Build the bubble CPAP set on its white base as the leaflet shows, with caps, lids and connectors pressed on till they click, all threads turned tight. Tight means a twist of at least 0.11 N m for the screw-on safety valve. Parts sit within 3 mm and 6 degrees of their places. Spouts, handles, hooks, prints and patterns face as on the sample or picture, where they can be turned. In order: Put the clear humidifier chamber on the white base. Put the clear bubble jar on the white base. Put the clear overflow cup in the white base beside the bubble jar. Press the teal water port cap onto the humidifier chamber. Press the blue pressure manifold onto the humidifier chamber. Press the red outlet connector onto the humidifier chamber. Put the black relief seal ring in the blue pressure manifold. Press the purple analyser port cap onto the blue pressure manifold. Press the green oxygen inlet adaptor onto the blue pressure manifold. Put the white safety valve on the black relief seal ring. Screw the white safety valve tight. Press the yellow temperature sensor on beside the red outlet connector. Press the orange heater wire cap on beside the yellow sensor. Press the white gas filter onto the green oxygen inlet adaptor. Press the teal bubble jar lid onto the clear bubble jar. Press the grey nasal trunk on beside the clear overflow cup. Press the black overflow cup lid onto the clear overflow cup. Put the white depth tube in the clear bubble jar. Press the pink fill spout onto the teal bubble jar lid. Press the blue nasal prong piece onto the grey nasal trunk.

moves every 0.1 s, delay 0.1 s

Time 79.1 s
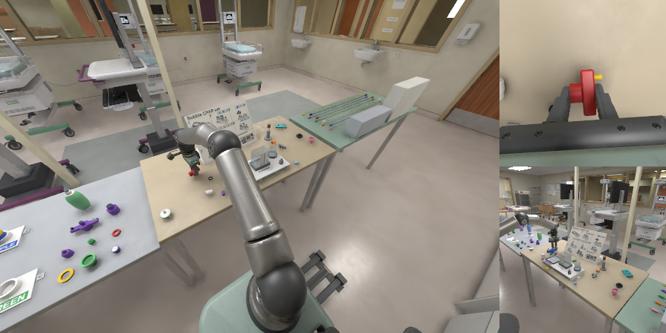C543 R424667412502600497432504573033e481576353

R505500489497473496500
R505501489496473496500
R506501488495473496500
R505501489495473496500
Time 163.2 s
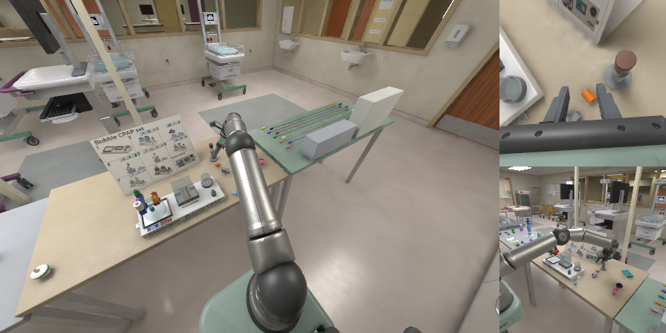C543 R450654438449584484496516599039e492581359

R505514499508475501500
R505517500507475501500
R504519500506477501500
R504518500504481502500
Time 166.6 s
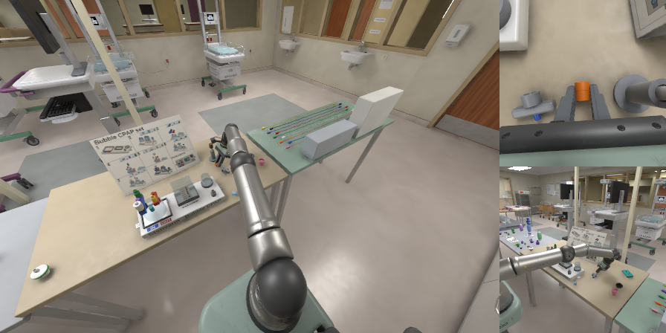C543 R451674436459587471442500582020e493608366

R493464487491511494500
R484463475484517491500
R480463470482520489500
R480464469482520488500e481471486
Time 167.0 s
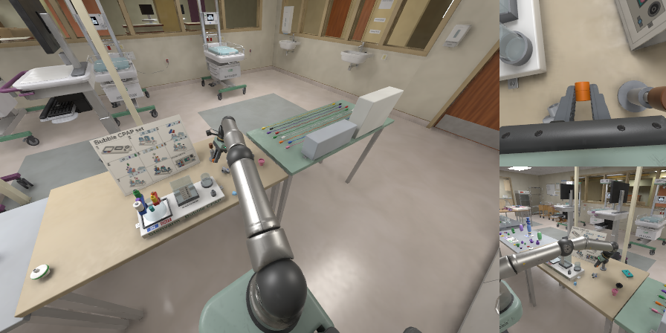C543 R449662432461586467453512587020e490597363

R479467469482520487500
R478469469482520486500
R479472469482520486500
R479476469483520486500
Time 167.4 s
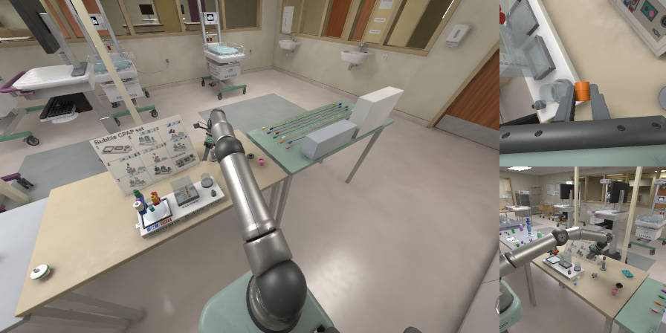C543 R438645417465582455492546589020e483584357

R479480470483519485500
R478482470483518484500
R479487470483518483500
R479489469484518482500
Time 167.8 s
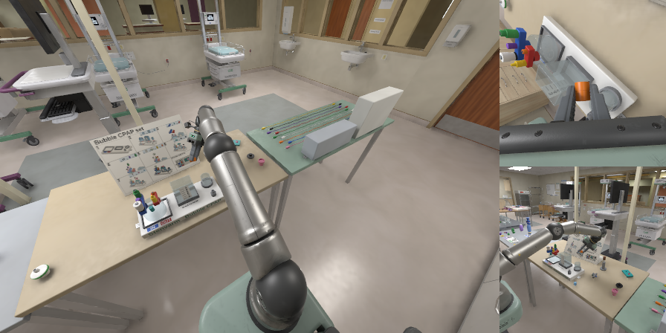C543 R428636403468576444529564571020e477578352

R479490470485518482500
R479493470484517481500
R479495470484517481500e483499488
R478497470485516480500
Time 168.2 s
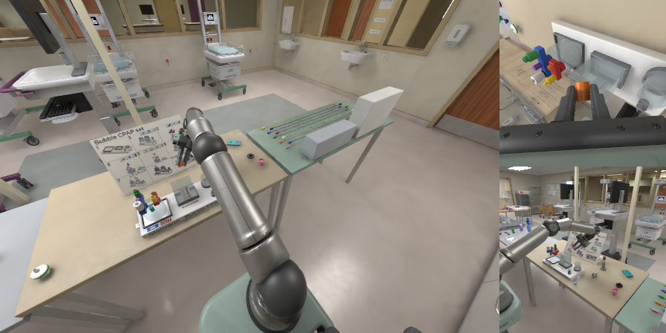C543 R419631389472570434564565542020e470575346

R479498470486516479500
R479500470486516479500e492496492
R479501470485515479500e493499494
R479502471486514478500e493501495
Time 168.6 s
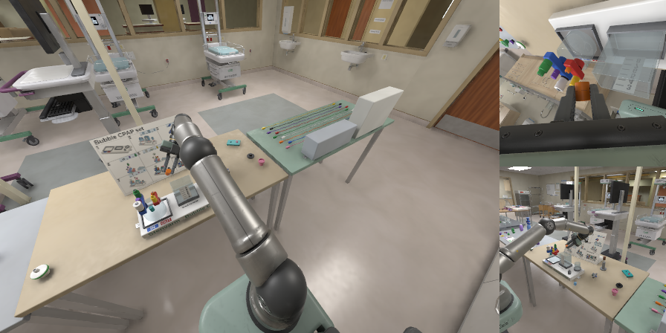C543 R409630376476562426588546510020e464574341

R479505471486513478500e492504495
R481506472487512479500e492504495
R484510477490510482500e494505498
R488511483493507487500e495506499
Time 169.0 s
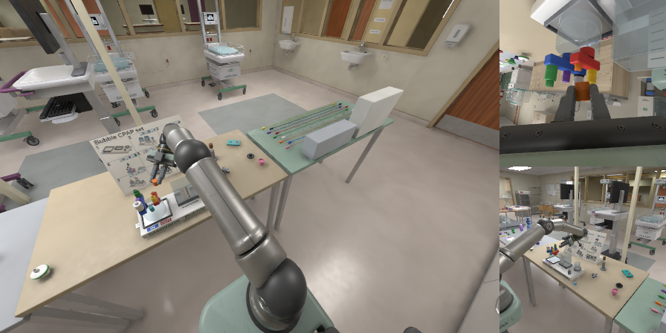C543 R400633363479553418598514484020e460575339

R494508492496504493500
hold
hold
hold
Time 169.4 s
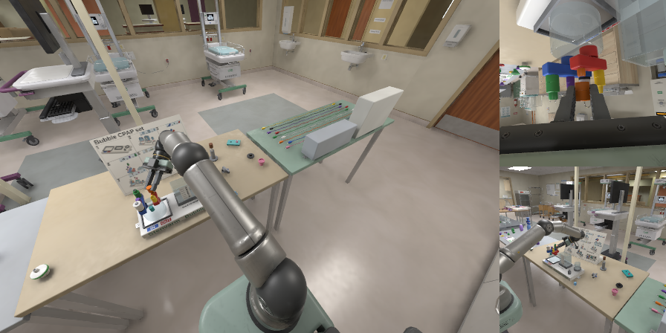C543 R397635358480550416597500477020e459577339

hold
R500501501500499501500
R499502501501499501500
R499504501
R500505500
